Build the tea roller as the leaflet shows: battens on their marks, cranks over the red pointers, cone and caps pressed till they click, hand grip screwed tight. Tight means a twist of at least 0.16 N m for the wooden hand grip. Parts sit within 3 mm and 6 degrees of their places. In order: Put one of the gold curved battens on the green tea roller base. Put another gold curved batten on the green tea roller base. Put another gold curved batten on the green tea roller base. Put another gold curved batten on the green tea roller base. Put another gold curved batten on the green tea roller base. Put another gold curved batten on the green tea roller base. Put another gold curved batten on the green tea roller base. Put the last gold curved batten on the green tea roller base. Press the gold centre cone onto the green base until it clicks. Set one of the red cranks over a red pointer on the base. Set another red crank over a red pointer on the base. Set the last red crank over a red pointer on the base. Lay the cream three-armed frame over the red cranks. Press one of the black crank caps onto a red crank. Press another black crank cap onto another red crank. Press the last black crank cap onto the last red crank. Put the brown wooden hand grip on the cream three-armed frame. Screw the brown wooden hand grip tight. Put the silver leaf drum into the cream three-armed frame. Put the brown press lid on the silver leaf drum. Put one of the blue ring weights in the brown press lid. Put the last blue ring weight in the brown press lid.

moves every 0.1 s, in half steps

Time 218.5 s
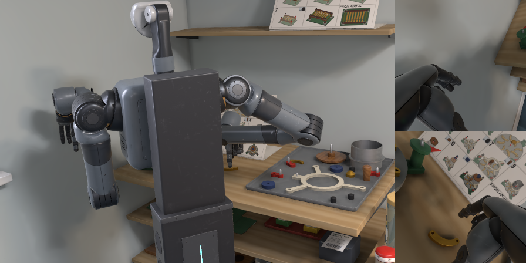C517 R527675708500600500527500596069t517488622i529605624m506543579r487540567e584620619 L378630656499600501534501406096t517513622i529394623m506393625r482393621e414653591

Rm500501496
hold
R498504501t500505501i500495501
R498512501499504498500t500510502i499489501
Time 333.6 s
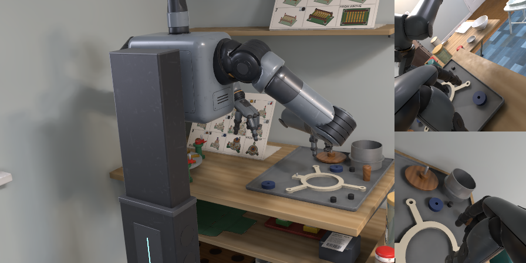C517 R607652656500600500591500542044t516509626i527588627m506549606r487540567e587599553 L539639677500600500436500577071t517513622i529395624m506456575r487460567e437587699

Ri502517496m500495471
hold
Rm500499493
Ri500501500
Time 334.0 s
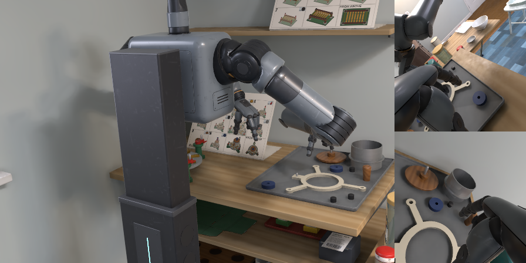C517 R607652656500600500591500542071t517488622i529605624m506544577r487540567e587599553 L539639677500600500436500577071t517513622i529395624m506456575r487460567e437587699

hold
hold
hold
hold
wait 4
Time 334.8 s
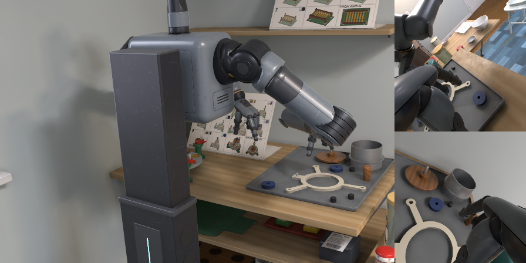C517 R607652656500600500591500542071t517487622i529605624m506543575r487540567e587599553 L539639677500600500436500577071t517513622i529395624m506456575r487460567e437587699

R504506503 L506490495
R508512507 L518484486t500497501i499508502
R511518508 L536498475t500492502i499513502
R514522509 L552518462t500488501i499515498
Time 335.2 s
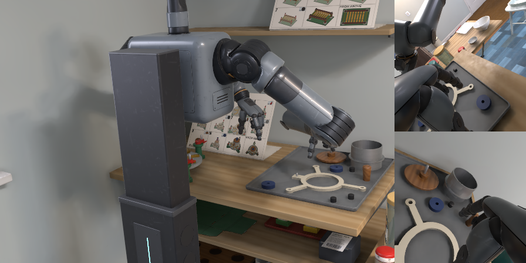C517 R609655657500600500591500542071t517487622i529605624m506543575r487540567e587599555 L544638673500600500436500577061t517508623i528405625m506456575r487460567e441587699

R517528511 L566536453502500499500t500489501i499511495
R521532514500502500500t500509502i500498501 L570550448t500490497i499510489
R522538516t500514502i499492502 L570558448t500489491i499512486
R523544518t500516498i499489501 L570560448t500487485i499511489
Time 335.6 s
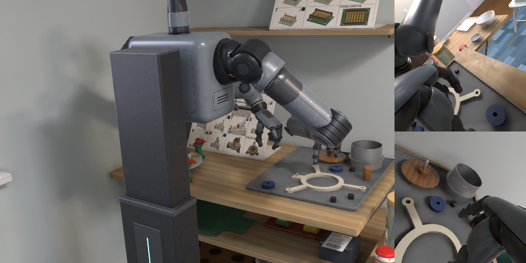C517 R614663660499600500591501542058t517498624i528600625m506543575r487540567e586602559 L560649663500600500436500577037t517492619i527422612m506456575r487460567e457593694

R523546518502502499500t500512494i499488500 L567566450t500489487i499510495
R523544518t500511488i499490496 L565568451t500490492i500502499
R522540516t500512486i499489490 L563572452t500492498i500502500
R521536514t500511490i499488485e499504525 L559574456t500495498i499507498m500500499r500500499
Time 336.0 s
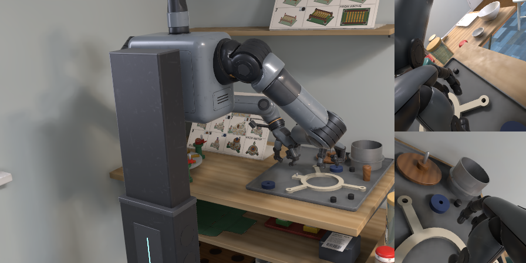C517 R619672664500600500591500541033t517514611i527583619m506543575r487540567e584604564 L574665652500600500436500577022t517480608i526427609m506456575r487460566e473598684

R517530511t500510495i499489488e500502522 L549572464t500499500i500503500m500501500r500499500
R514526509500502500500t500504498i499490493 L537564472t500498499m500501500
R508520507t500505499i499495498 L524552481t501497499i500504499m500500499
R505518506i500500499m500500499r500500499 L511538490t501490497i499510496m500500497r500500497
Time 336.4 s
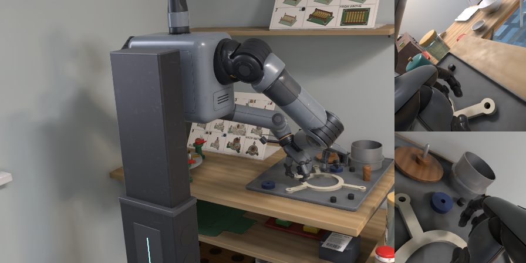C517 R621678666499600500592501540020t517521607i526572609m506543575r487540567e583605569 L582678647500600500436500577016t518477607i526433608m506457574r487459566e484600672

Rt500499500i500498500m500501500r500500499 L503520496t500501500i500501500m500499500r500501500
Rt500497500i500499500r500500499 Lt499502501i500495502
Rt501500500i500495499m500500499r500500499 Lm500500502r500500502
Rt500501500i500498500m500499500r500500501 L500500500
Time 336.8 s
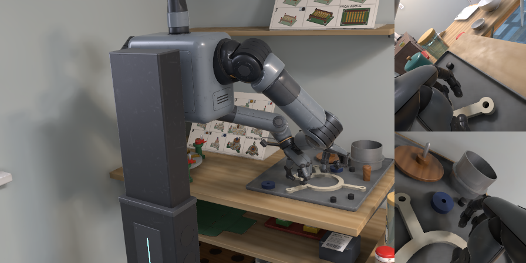C517 R622679666500600500592500540020t517521607i526570608m506544574r487540566e583605570 L582679646500600500436500577017t517477607i526431609m506456575r487460567e485601671

R500500500t500501500r500500501
R501502502t500501500m500500501 L500502500
R500510509t500501500i500498500 L493510499
R500520513501502497500t500504499i499495498m500500498r500500498 L488520499499498503500
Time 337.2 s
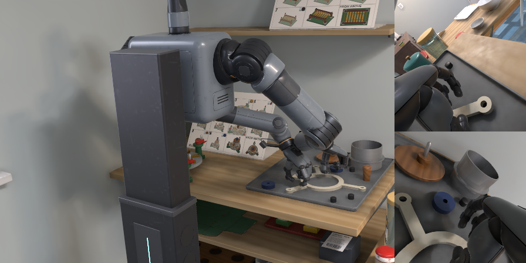C517 R622680667500600500592500540017t517523607i526569609m506544575r487540567e583606571 L581681646500600500436500577017t517477607i526430609m506456575r487460567e485601670

R499526512t500501500i500500501m500501500r500500501 L491528500
R500526504i500502501r500500501 L497528499
R502522499m500500501r500500501 L500522500
R499518498i500501500 L500516500
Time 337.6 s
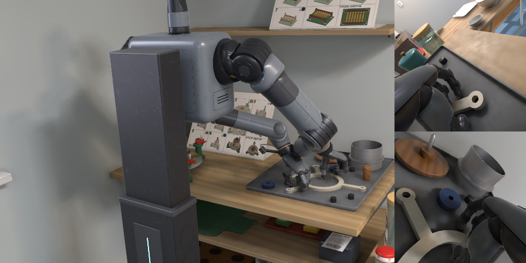C517 R622686669501600500592499539017t517523607i526570609m506544575r487540567e580607574 L580686646499600500436500576017t517477607i526431609m506456575r487460567e486602667

R499510498
L498506501
hold
R500502500
